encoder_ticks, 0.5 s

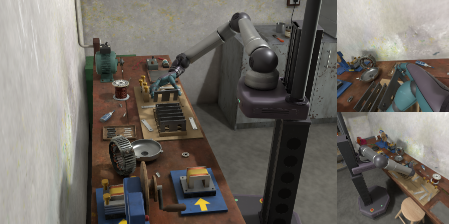R joints 79 78 50 86 14 56 -58, 475 -152 152, -16 81 -57, 96 25 8, 96, tips 15 -19 119, 20 115 119, 4 114 120, -13 110 120, -28 108 100. Torso joints 736. Base. Camera 387 1650 994, 4 -89 -46, -100 -5 2
2943,2934,2612,3023,2206,2688,1393,96,15,-19,119,20,115,119,4,114,120,-13,110,120,-28,108,100,736,0,0,2048

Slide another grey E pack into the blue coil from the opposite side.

2933,2821,2612,3202,2143,2406,1326,96,16,-12,121,21,104,123,4,113,120,-13,107,121,-28,108,100,736,0,0,2048
